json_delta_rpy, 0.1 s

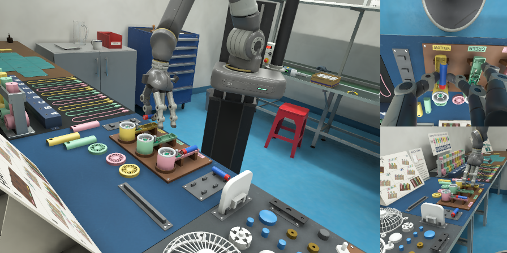R 278 -302 93, 10 -7 -99, 60 80 1, 12, tips 0 -20 175, 30 94 177, 0 15 177, -30 94 176. Base. Camera 1206 -52 502, -90 -10 -42, -16 98 12

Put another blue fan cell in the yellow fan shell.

{"arm": {"position": {"x": -0.5, "y": -0.6, "z": -0.2}, "rotation": {"roll": -0.1, "pitch": 0.0, "yaw": 0.2}, "grip": 0.00}}
